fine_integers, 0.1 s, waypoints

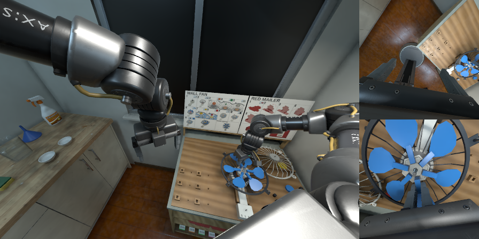R 357 -503 999, 0 -2 -100, 3 100 -2, 11. L 382 -61 1302, 0 0 -100, 0 -100 0, 110. Base. Head -22 39. Camera 130 -32 1635, 72 -29 -63, -37 -93 0
35671,-50329,99931,539,31407,-348,1083,38188,-6138,130223,-31413,1,2,11000,0,0,0,-3806,6800

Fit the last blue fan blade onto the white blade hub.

35649,-50305,98468,549,31390,-350,0,38177,-6121,130227,-31420,10,-1,11000,11,-1,-10,-3947,6881
